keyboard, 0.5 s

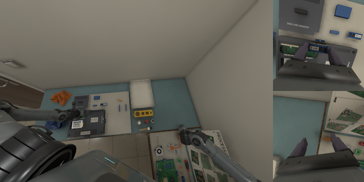R 400 836 -15, 43 88 19, 42 -1 -91, 80. L -510 916 152, -2 96 28, 100 -1 9, 67. Base. Head 25 68. Camera 1014, 0 93 38, 100 0 0

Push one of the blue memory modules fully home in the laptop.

L> a26 f18 s32 k5 x2
